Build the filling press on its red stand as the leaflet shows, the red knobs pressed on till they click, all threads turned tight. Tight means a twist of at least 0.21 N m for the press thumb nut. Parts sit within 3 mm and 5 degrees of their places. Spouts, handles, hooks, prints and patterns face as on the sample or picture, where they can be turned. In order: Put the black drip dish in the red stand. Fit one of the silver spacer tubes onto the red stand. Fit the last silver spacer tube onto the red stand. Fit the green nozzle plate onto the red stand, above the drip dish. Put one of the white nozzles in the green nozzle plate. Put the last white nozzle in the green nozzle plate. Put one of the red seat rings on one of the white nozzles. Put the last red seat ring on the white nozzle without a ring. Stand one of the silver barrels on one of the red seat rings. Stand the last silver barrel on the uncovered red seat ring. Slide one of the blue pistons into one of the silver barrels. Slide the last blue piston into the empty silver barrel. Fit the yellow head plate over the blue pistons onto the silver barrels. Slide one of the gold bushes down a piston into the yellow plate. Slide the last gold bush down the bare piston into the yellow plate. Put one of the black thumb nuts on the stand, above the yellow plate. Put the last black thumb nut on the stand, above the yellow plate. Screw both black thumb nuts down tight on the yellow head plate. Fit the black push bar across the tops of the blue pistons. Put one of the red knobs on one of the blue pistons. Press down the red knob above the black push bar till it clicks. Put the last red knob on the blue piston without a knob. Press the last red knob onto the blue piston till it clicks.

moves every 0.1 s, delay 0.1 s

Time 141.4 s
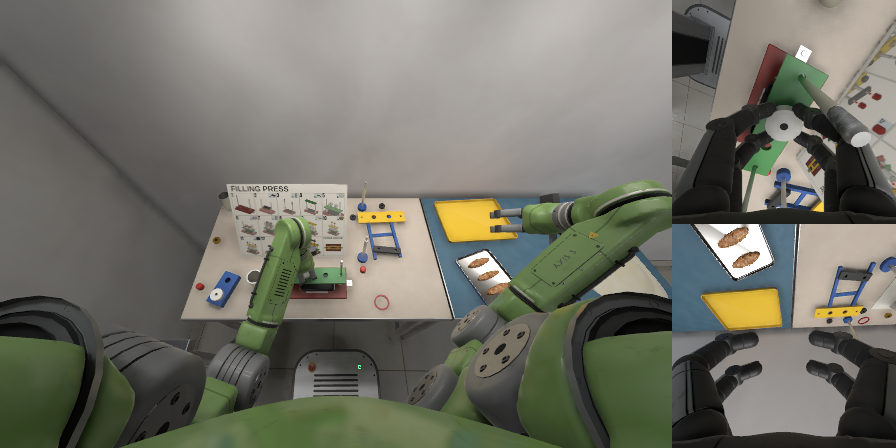C556 R616625334497587550400498499049t518467632i518533632m482533632r482467632e572618262 L475682322500600502459498591016t518516645i518484646m482481646r482519646e453633248

L500505499i502510496m502513495r502488496
L499505499t499493498i502510496m502513495r502488496
L499505499i502510496m502513495r502488496
L499505499i502510497m502513495r502488496
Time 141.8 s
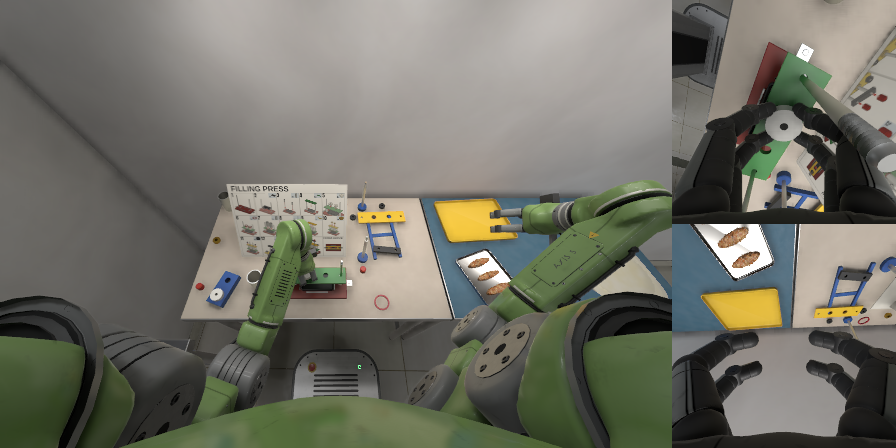C556 R616625334497587550400498499049t518467632i518533632m482533632r482467632e572618262 L475684322500600502459498591016t518516646i518484646m482481646r482519646e453634248

L499505499t499492497i502510497m502513495r502488496
L499505499i502510497m502513495r502488496
L500504499i502510496m502513495r502488495
Li502510496m502513495r502488496
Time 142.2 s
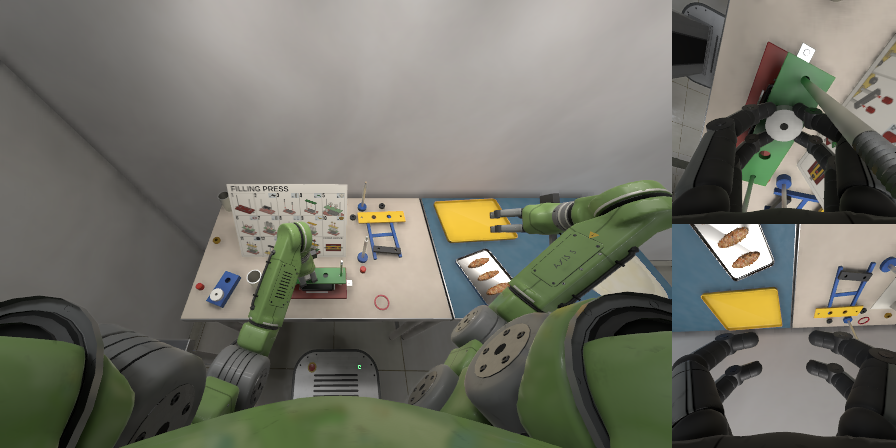C556 R616625334497587550400498499049t518467632i518533632m482533632r482467632e572618262 L475687322500600502459498591016t518516646i518484646m482481646r482519646e453635248

Li502511496m502514495r502487495
Li502510497m502513495r502488496
Lt499491497i502511496m502514495r502486495
Lt500496499i501505498m501507498r501493498
Lt500501500i500501500m500500501r500500501
Li500499500m500499500r500501500
Lt500502500i500498500m500498500r500502500
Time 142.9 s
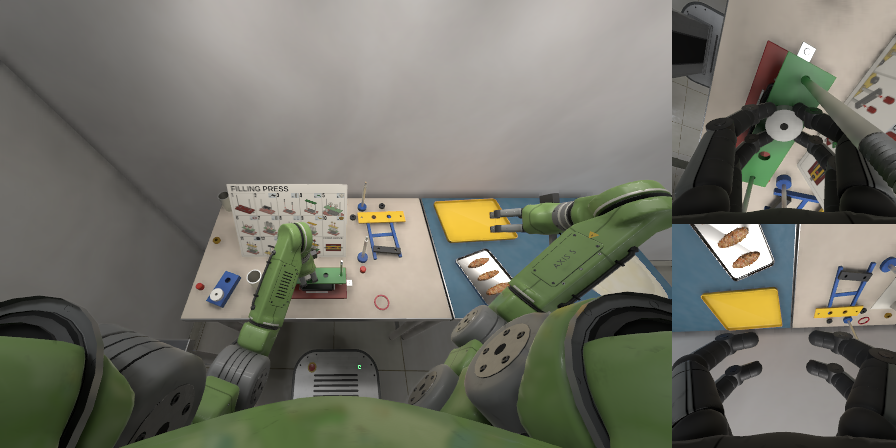C556 R616625334497587550400498499049t518467632i518533632m482533632r482467632e572618262 L475686323500600502459498591019t519518646i518483646m482481646r482521647e453635248

Lt500502500i500498500m500497500
Lt500503500i500496500m500496500r500503500
Lt500508500i500491501m500492501r500507500
Lt500506500i500490501m500491501r500508500
Li500490501m500491501
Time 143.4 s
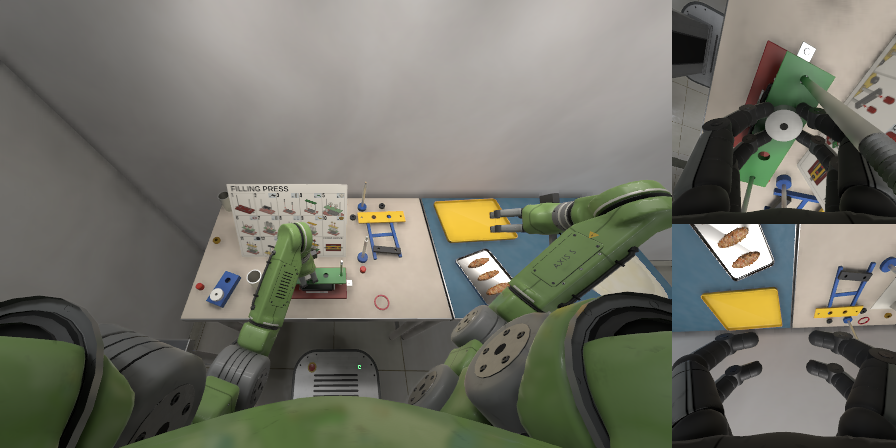C556 R616625334497587550400498499049t518467632i518533632m482533632r482467632e572618262 L475687322500600502459498591029t519524646i518478646m482477646r482525646e453635248

Lt500501500i500492501m500492501r500501500
Li500494501r500498500
Li500498500m500499500
Lt500497499i500505499m500504499r500496499
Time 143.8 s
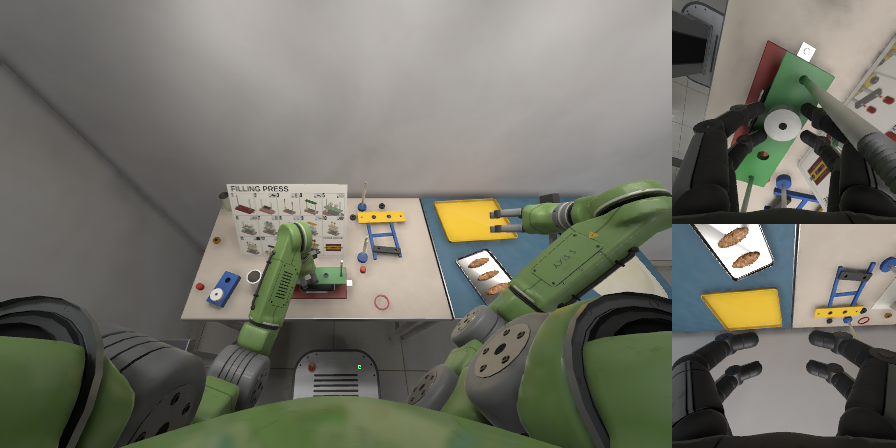C556 R616625334497587550400498499049t518467632i518533632m482533632r482467632e572618262 L475686322500600502459498591040t519526646i518469647m482471646r482527646e453635248

Lt500493498i500512497m500510498r500491497
Lt500490497i500517496m500516496r500486496
Lt500503501i500500501m500499501r500502501
Lt500507502r500507502
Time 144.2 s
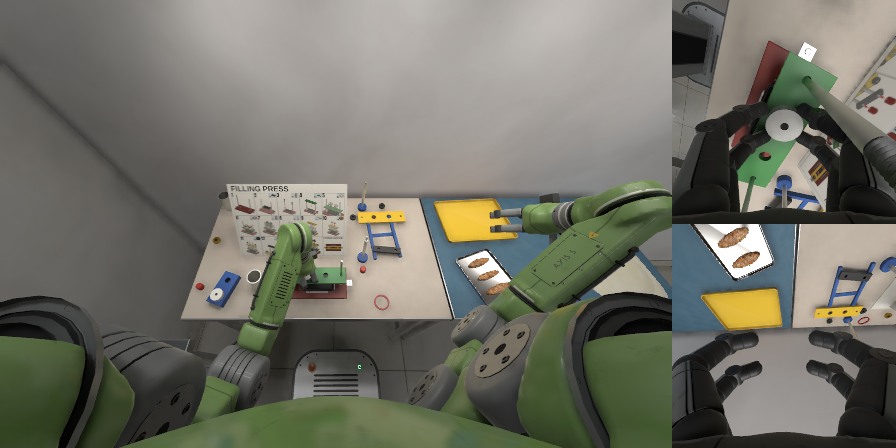C556 R616625334497587550400498499049t518467632i518533632m482533632r482467632e572618263 L475687322500600502459499591028t519519644i518475645m482481644r482520644e453635248

Lt500508502i500498501m500491503r500508502
Lr500504501
Lt500501500m500495502
Lm500495502
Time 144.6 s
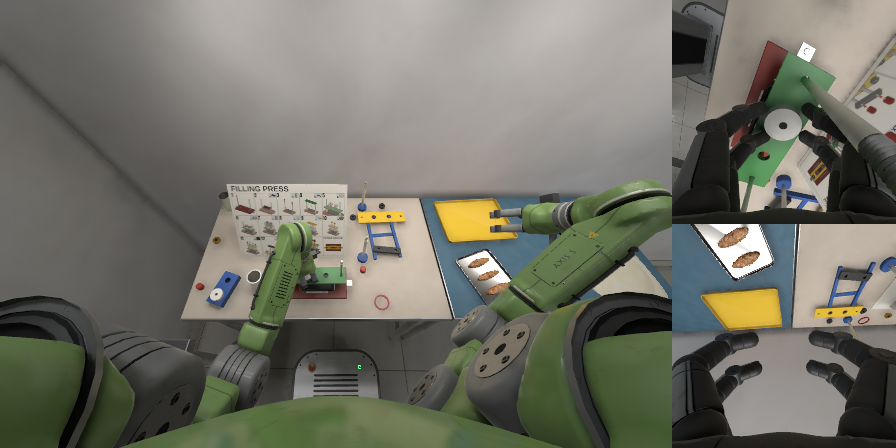C556 R616625334497587550400498499049t518467632i518533632m482533632r482467632e572618262 L475687322500600502459498591038t519527646i518473647m482476646r482527647e453635248

Lm500494502r500499500
Li500501500
hold
Li500502500m500494501
hold
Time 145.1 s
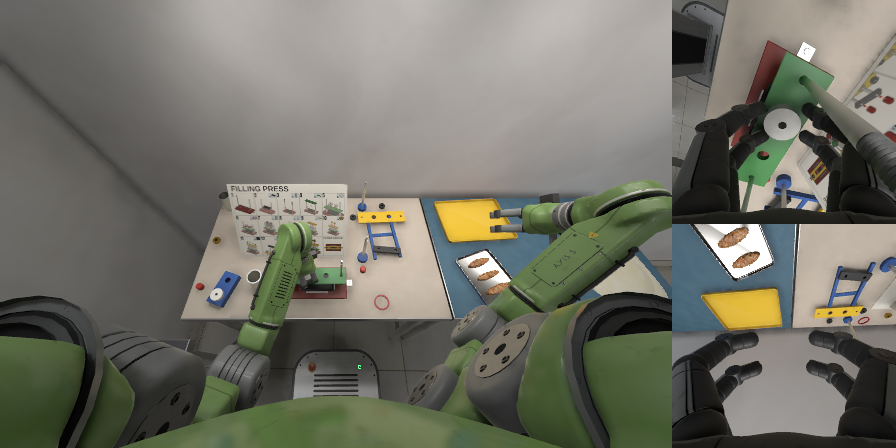C556 R616625334497587550400498499049t518467632i518533632m482533632r482467632e572618262 L475686323500600502459498591039t519527646i518472647m482475647r482527647e453635248

Li500503499
hold
L499499498
L499488499i500504499
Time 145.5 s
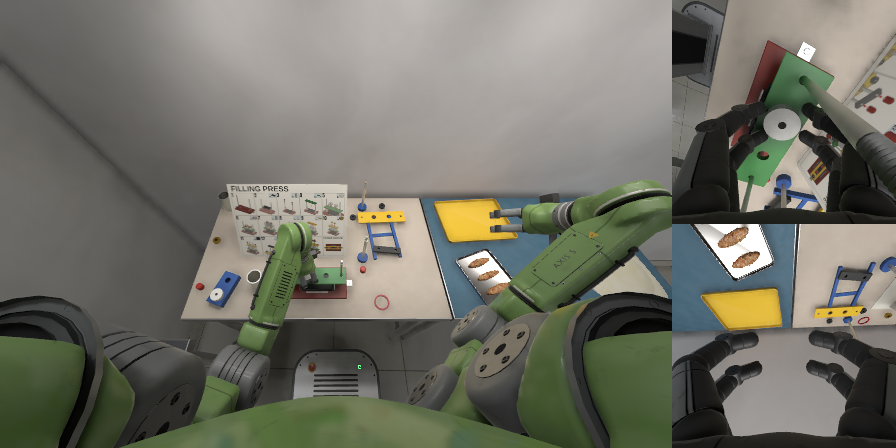C556 R616625334497587550400498499049t518467632i518533632m482533632r482467632e572618262 L475686322500600502459498591038t519527646i518472647m482473647r482527647e453635248

L498476503500498500500t500503500i500499500m500493501r500504500
L492472518500492500500t500504500i500495500m500498499
L484476534500485500500m500500499r500504500
L472487543500481499500
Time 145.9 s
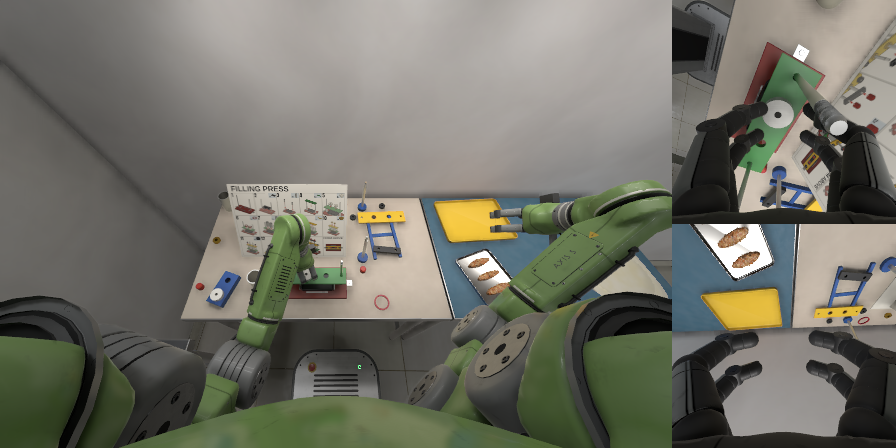C556 R616625334497587550400498499049t518467632i518533632m482533632r482467632e572618263 L473677328500600502451498587042t519530646i518472646m482467647r482529647e455631256

L459498543501478499500
L447505532501477500500
L440507519501477500500
L436508504501478500500
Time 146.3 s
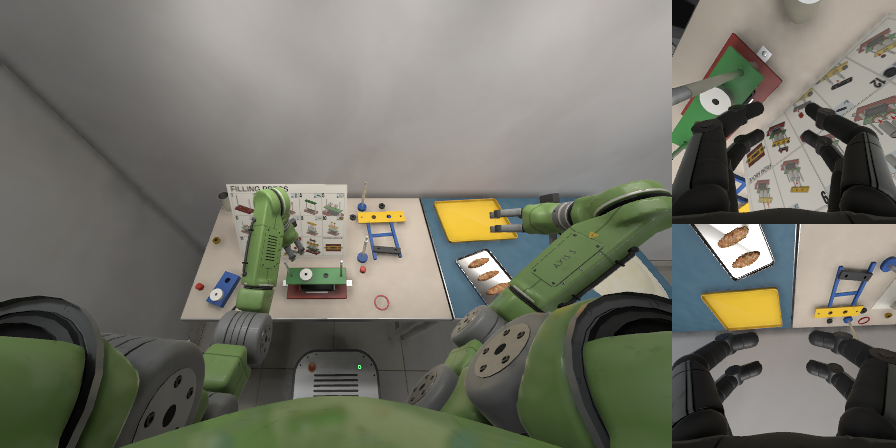C556 R616625334497587550400498499049t518467632i518533632m482533632r482467632e572618262 L454677343501600502426499567045t519531646i518469646m482468647r482531647e451630267

L436508492501480501500
L438508481500481501500
L440508474499482501500
L444509467499483501500
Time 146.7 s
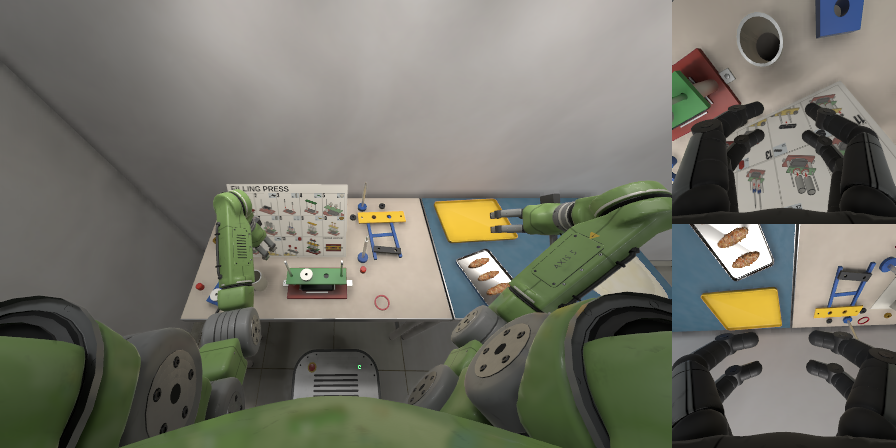C556 R616625334497587550400498499049t518467632i518533632m482533632r482467632e572618262 L427680340500600502409499542045t519531646i518469646m482468647r482531647e445632265

L448510462499484501500
L452511457499485501500
L457513454499486501500
L466516456499488500500
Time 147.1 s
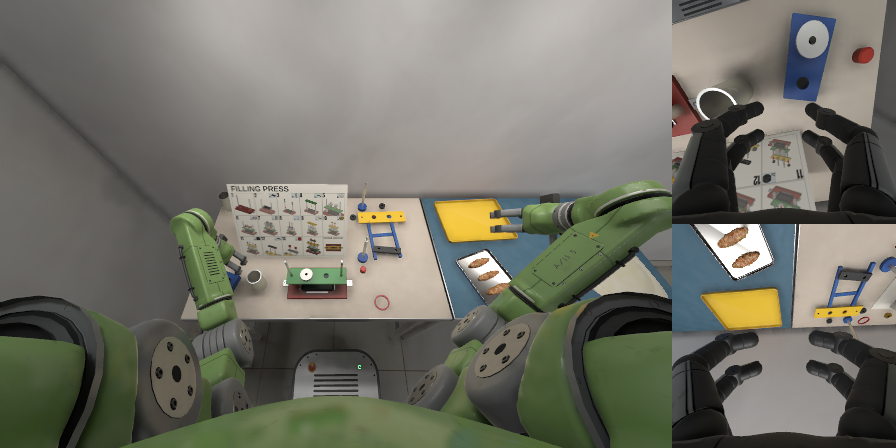C556 R616625334497587550400498499049t518467632i518533632m482533632r482467632e572618262 L405684324500600501402500519045t519531646i518469646m482468647r482531647e443634256

L475518462499491500500
L485518473499494501500
L492516484499495501500
L497510493
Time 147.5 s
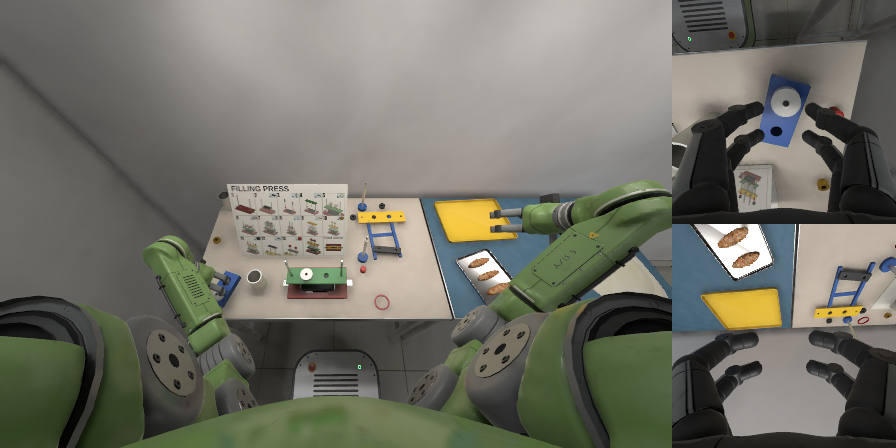C556 R616625334498587550400498499049t518467632i518533632m482533632r482467632e572618263 L396692310500600500400500507045t519531646i518469646m482468647r482531647e445637251

hold
L500500499
hold
hold
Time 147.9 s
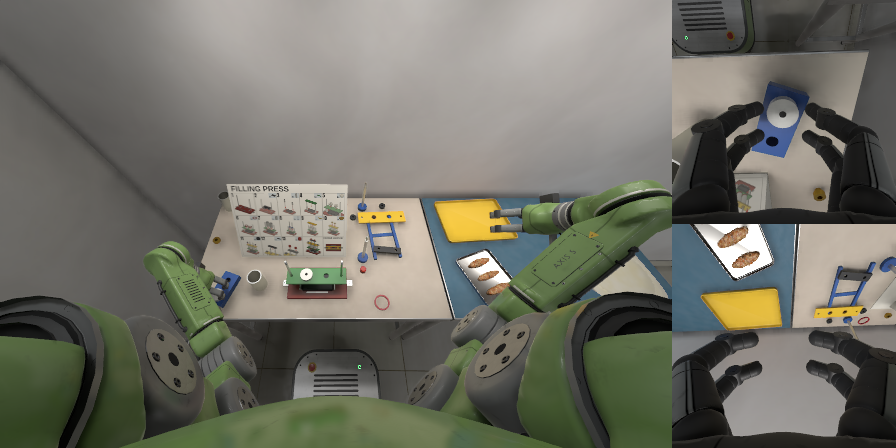C556 R616625334498587550400498499049t518467632i518533632m482533632r482467632e572618262 L395694309500600500400500505045t519531646i518469646m482468647r482531647e445637251

hold
hold
L501500500
hold
hold
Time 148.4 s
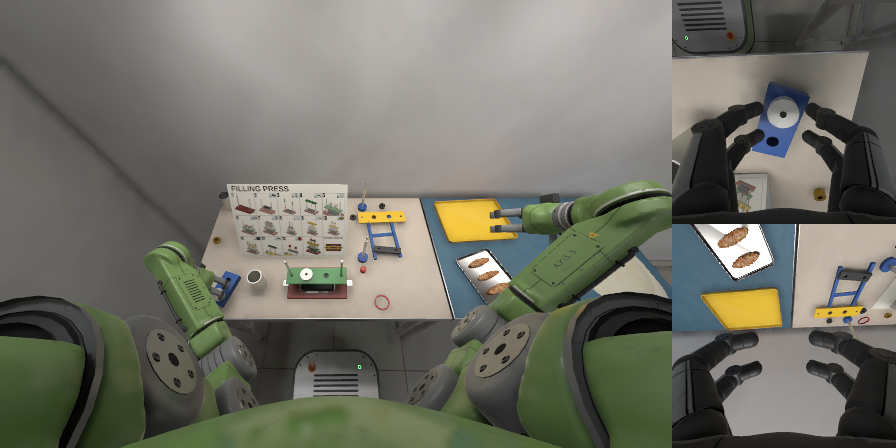C556 R616625334498587550400498499049t518467632i518533632m482533632r482467632e572618262 L395694309500600500400500505045t519531646i518469646m482468647r482531647e445637251

hold
L500506498
L500512498
L500514498500500499500
L500512498
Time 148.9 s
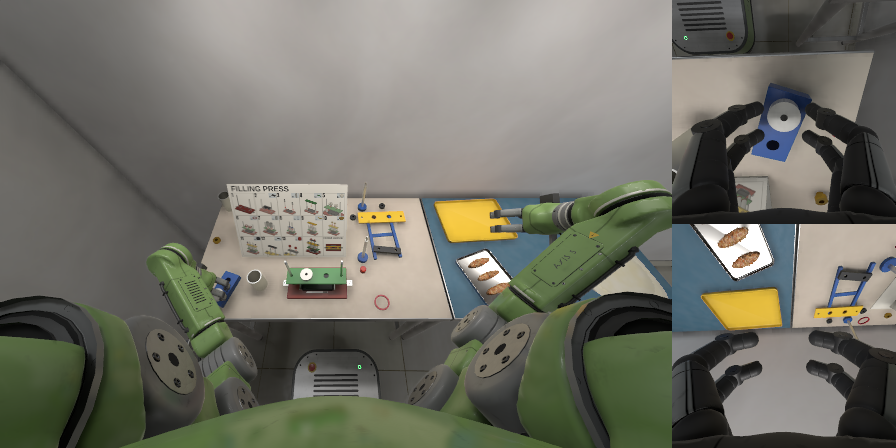C556 R616625334497587550400498499049t518467632i518533632m482533632r482467632e572618262 L395697309500600500400500505045t519531646i518469646m482468647r482531647e445638251

L500507498
L500502499501500500500
hold
Lt500498500i500502500m500503500r500497500
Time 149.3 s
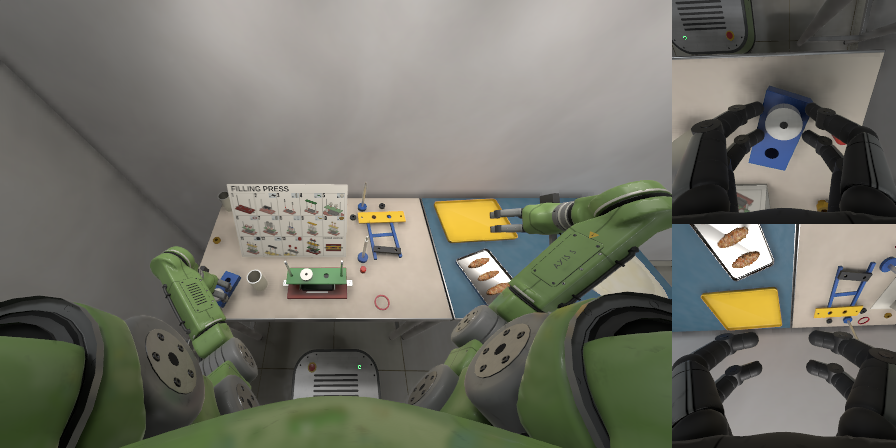C556 R616625334498587550400498499049t518467632i518533632m482533632r482467632e572618262 L396700309501600500400501505045t519531646i518469646m482469646r482531647e445639250

Lt500492500i500508500m500508500r500491500
Lt500489500i500511500m500512500r500488500
Lt500489500i500511500m500512500r500492500
Lt500498500i500501500m500502500r500498499
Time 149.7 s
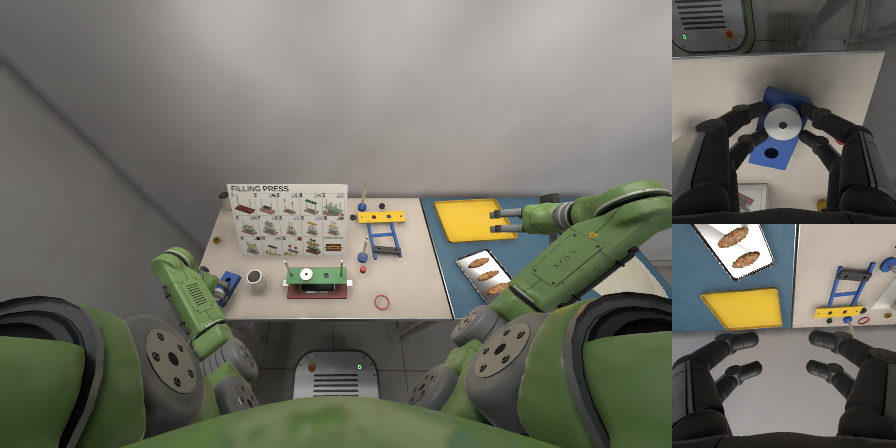C556 R616625334498587550400498499049t518467632i518533632m482533632r482467632e572618262 L395700309500600500400500505029t519522646i518477646m482477647r482524647e445639250

Lt500500499i500504498m500504498r500494497
Lt500495497i500511496m500510496r500485495
Lt500489496i500518493m500517493r500480493
Lt500489496i500515495r500485495
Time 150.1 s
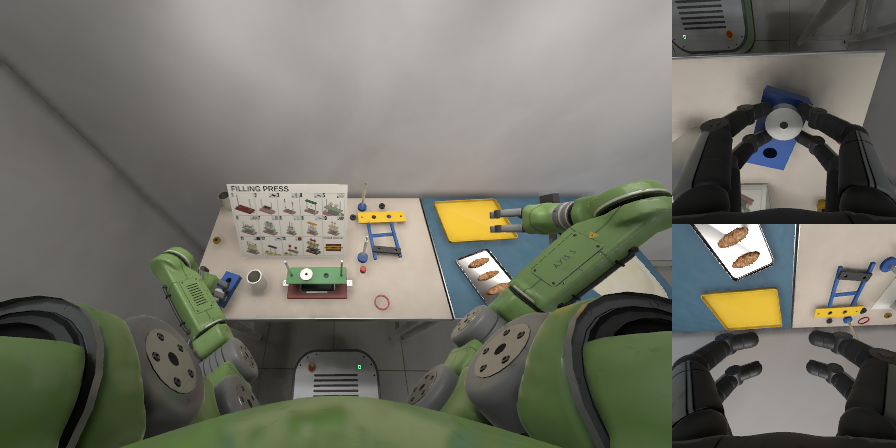C556 R616625334498587550400498499049t518467632i518533632m482533632r482467632e572618262 L396700309501600500400501505024t519521645i518480645m482481645r482518645e445639250

Lm500512496
L500499499t499493497m500510497r500487495
hold
hold
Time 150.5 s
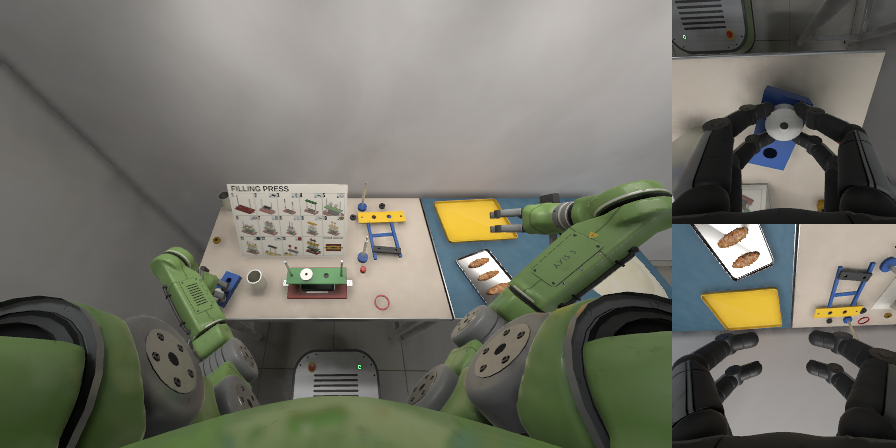C556 R616625334498587550400498499049t518467632i518533632m482533632r482467632e572618262 L396700309501600500400501505020t519518645i518482645m482483644r482518645e445639250

L500487499
L501474501500501500500
L507469509500504500500
L515470519500507500500
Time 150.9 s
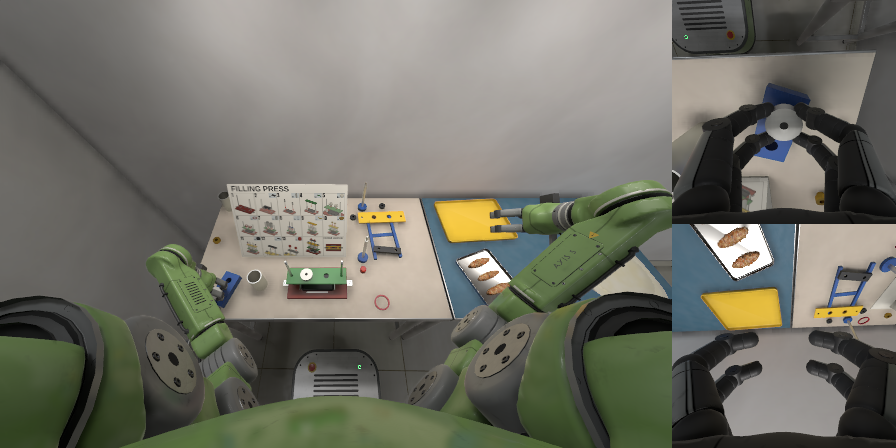C556 R616625334498587550400498499049t518467632i518533632m482533632r482467632e572618262 L396693309500600500400500507020t519518645i518482645m482483645r482517645e445637251

L528474529500510500500
L539480536499513499500
L546485537499513499500
L550488534500513500500
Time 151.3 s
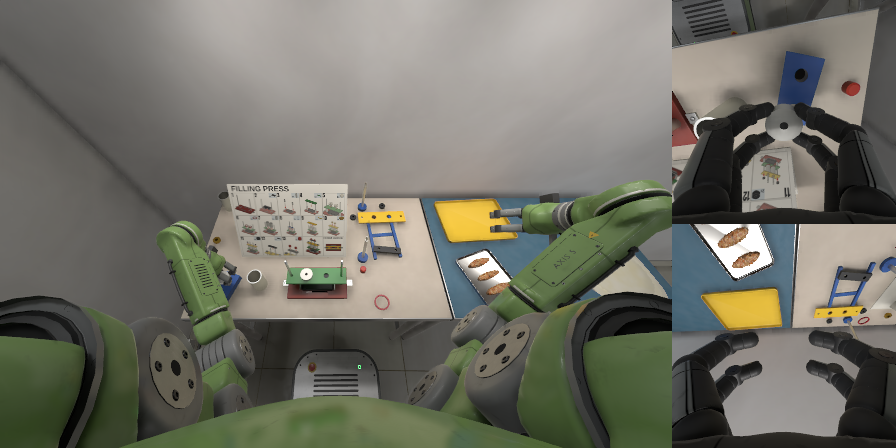C556 R616625334498587550400498499049t518467632i518533632m482533632r482467632e572618262 L410683323500600499403500523020t519518645i518482645m482483645r482517645e445633257

L553491529501514499500
L555492525501514499500
L558493521501514499500
L559494516500515499500
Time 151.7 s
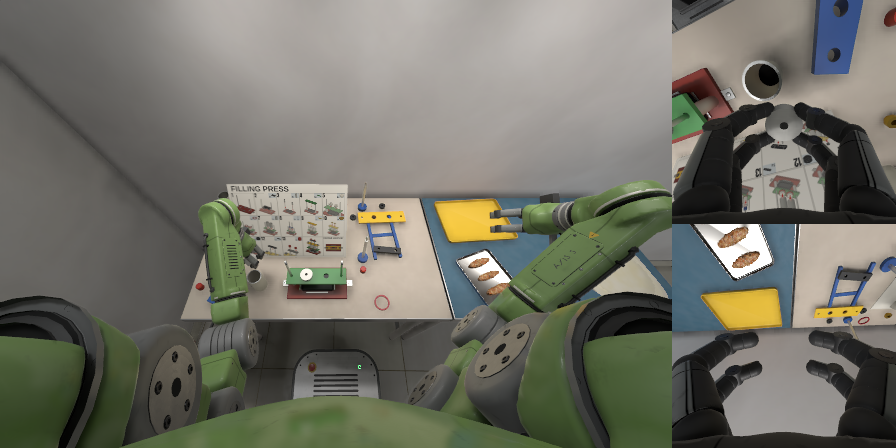C556 R616625334498587550400498499049t518467632i518533632m482533632r482467632e572618262 L433679335500600499409500542020t519518645i518482645m482483645r482517645e449632262

L560496511500516499500r500486494
L561497505501516499500
L562498498501517499500
L561499491500518499500
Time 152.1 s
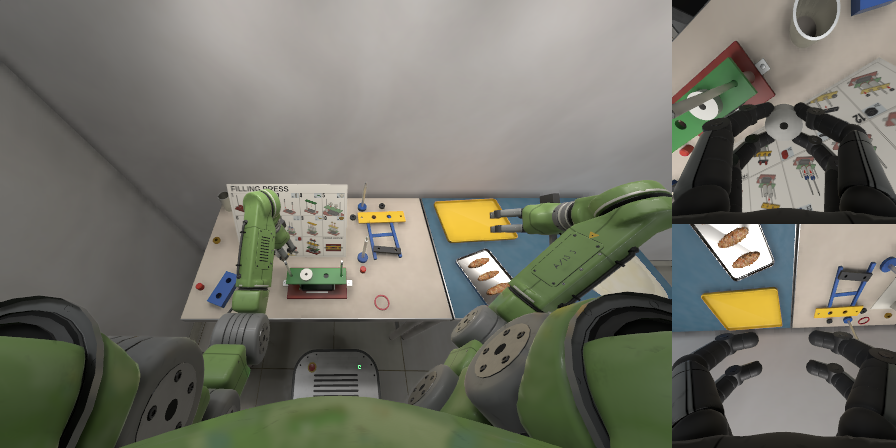C556 R616625334498587550400498499049t518467632i518533632m482533632r482467632e572618262 L460677340499600500422500562020t519518644i518481645m482483645r482517644e454632265

L558501482500520499500
L553502475500520499500
L543503471500518499500
L531503470500516499500
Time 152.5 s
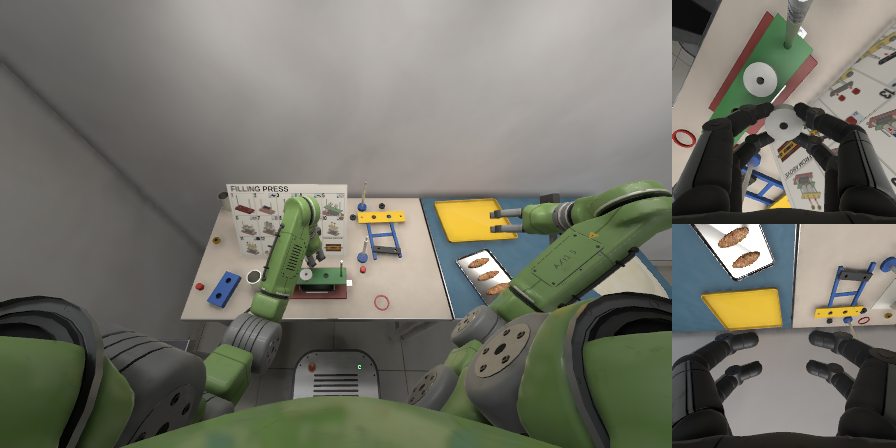C556 R616625334497587550400498499049t518467632i518533632m482533632r482467632e572618262 L484678332499600500443500582020t519518644i518481645m482483645r482517644e459632260

L519503474500513499500
L511503480500510499500
L504502489
L500501496499502499500
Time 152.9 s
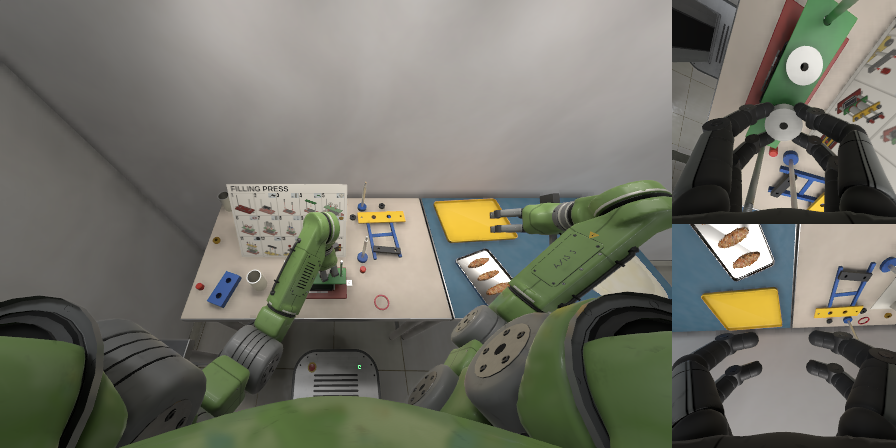C556 R616625334497587550400498499049t518467632i518533632m482533632r482467632e572618262 L492679322499600500458500591020t519518644i518481645m482483645r482517644e458633255

hold
hold
hold
hold
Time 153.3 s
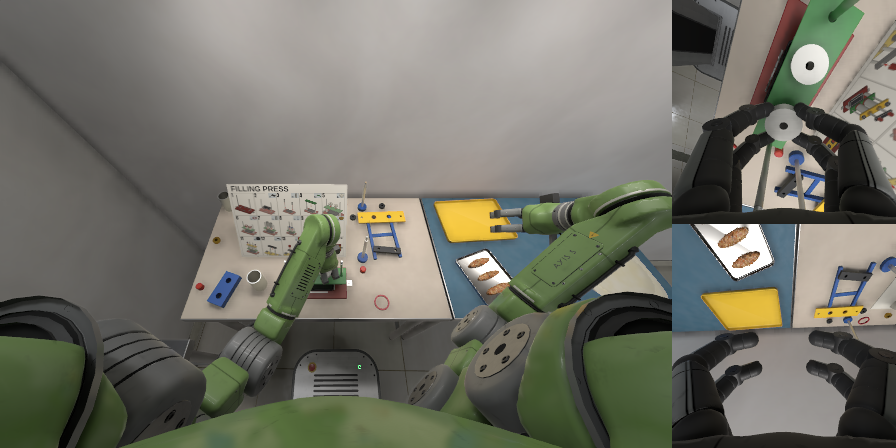C556 R616625334497587550400498499049t518467632i518533632m482533632r482467632e572618262 L492679322500600499459501591020t519518644i518481645m482483645r482517644e458633255

hold
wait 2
L499501499
L499502499501500500500
L499504499t499494498i501513495m501510497r501486495
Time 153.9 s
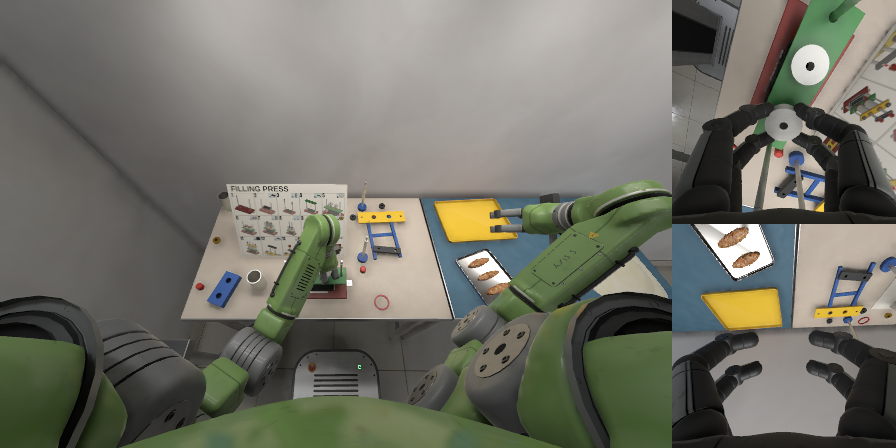C556 R616625334497587550400498499049t518467632i518533632m482533632r482467632e572618262 L492680322500600500459500591020t519517644i518481645m482483645r482517644e458634255

L499505499
L500505499
L499505499
L499505499
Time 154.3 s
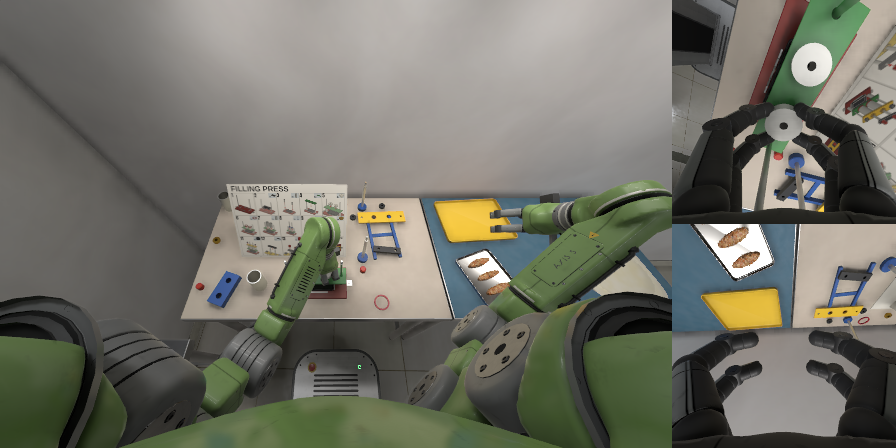C556 R616625334497587550400498499049t518467632i518533632m482533632r482467632e572618262 L492682322500600500459500591020t519518645i518482645m482483645r482517644e458635255

L499505499
L499505499
L499505499
L499505499i501513495m501510496r501486494
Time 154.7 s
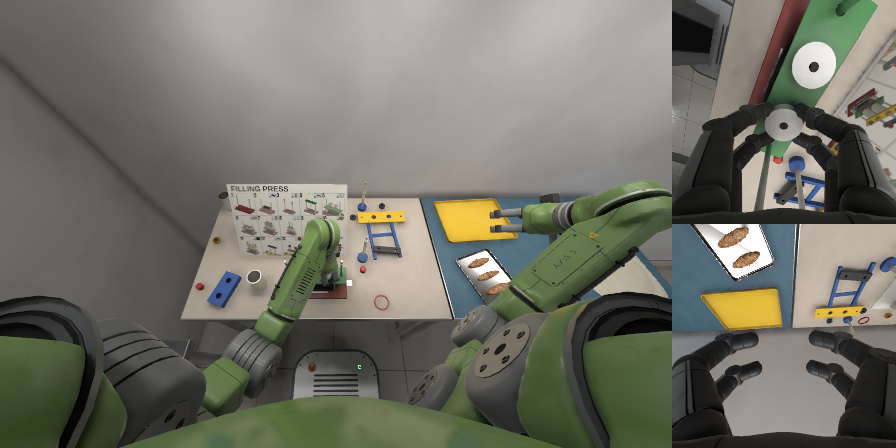C556 R616625334497587550400498499049t518467632i518533632m482533632r482467632e572618262 L492685322500600500459500591020t519518645i518482645m482483645r482517645e458635254

L499505499
L499505499i501513495m501510496r501486494
L499503499i501513495m501509497r501486495
L499501499i501514495m501509497r501487495
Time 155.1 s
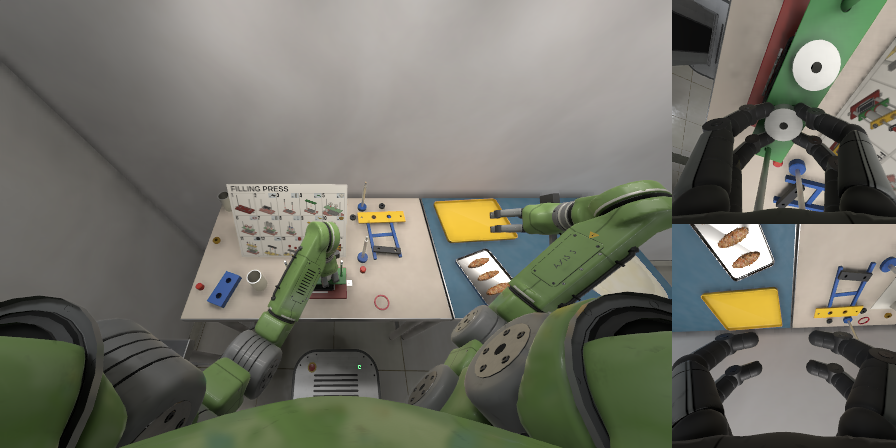C556 R616625334497587550400498499049t518467632i518533632m482533632r482467632e572618262 L492687322500600500459500591020t519518645i518482645m482483645r482517644e458636254

Li501513495m501509497r501487495
Li501513495m501510497r501486495
Lt499494498i501513495m501509497r501487495
Lt500497499i501506498m501504499r501494498
Lt500501500i500500501m500501500r500499500
Li500499500m500499500r500501500e501491500
Lt500502500i500498500m500498500r500501500
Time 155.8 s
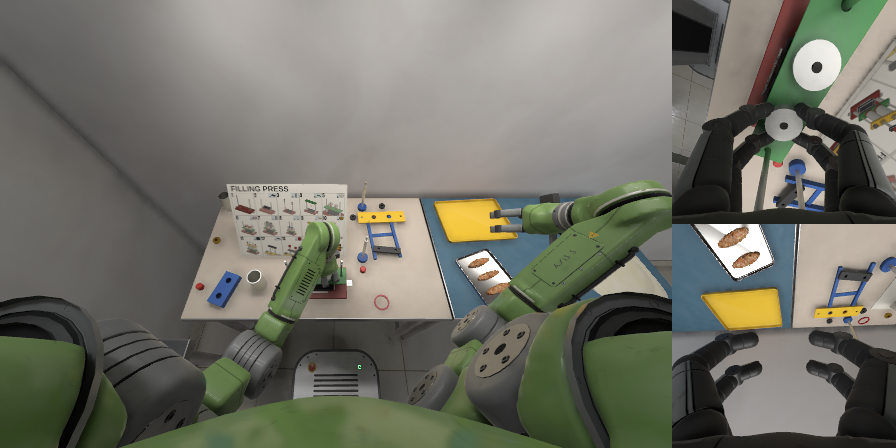C556 R616625334497587550400498499049t518467632i518533632m482533632r482467632e572618262 L492687322500600500459500591022t519519645i518481645m482482645r482518645e458635254

Lt500502500i500497500m500497500r500502500
Lt500502500i500497500m500497500r500502500
Lt500502500i500497500m500497500r500502500
Lt500502500i500497500m500497500r500502500
